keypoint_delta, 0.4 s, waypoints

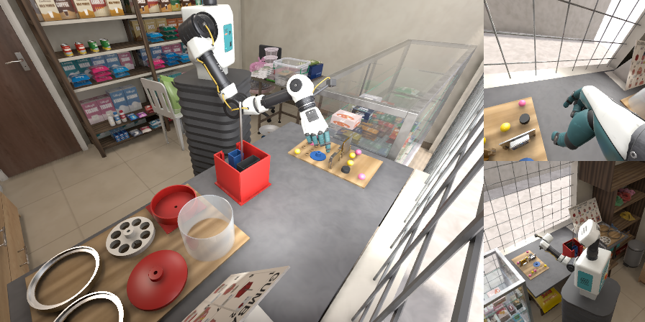R 284 437 660, 38 92 1, 3 0 -100, 36, tips 15 12 124, 15 82 125, 6 44 74, -10 40 66, -22 39 59. Base. Camera 584, -2 61 79, 100 3 0

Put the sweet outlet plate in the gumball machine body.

R540528550540489448488488449t500500500i500500500m500500500r500500499l501500500 B500500500
